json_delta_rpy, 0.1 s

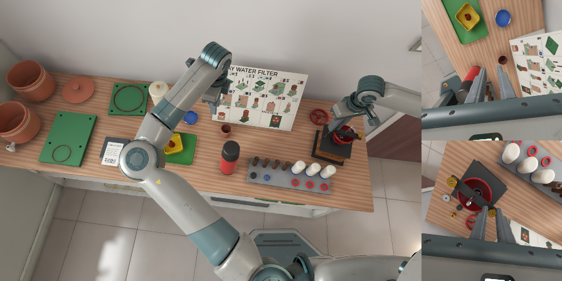R 606 -126 882, 0 0 -100, -20 98 0, 19. L 632 356 1000, 0 0 -100, 94 -33 0, 25. Base. Camera 140 375 1827, 40 0 -92, -1 -100 0

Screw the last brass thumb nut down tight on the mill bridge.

{"right": {"rotation": {"roll": 0.0, "pitch": 0.2, "yaw": -9.8}, "grip": 0.00}}
